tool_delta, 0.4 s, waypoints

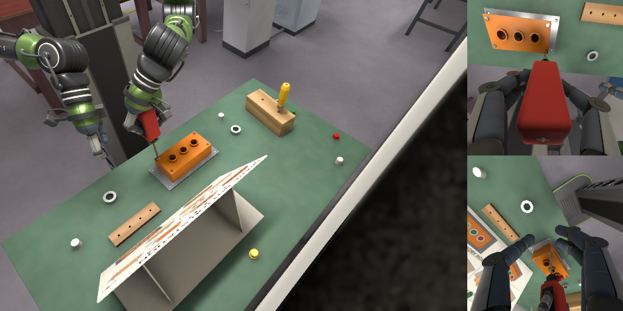R -319 577 456, 0 100 0, -37 0 93, 32, tips 0 -25 146, 12 24 147, -12 24 146. L -201 545 509, -12 98 13, -68 1 -73, 35, tips 0 26 144, 12 -27 146, -12 -26 146. Base. Camera 1604, 5 79 61, 100 -6 0

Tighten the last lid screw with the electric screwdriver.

R500499500500500500501t500500500i500500500m500500500 L501498500500500502485t500466485i500531488m500529489 B500500500
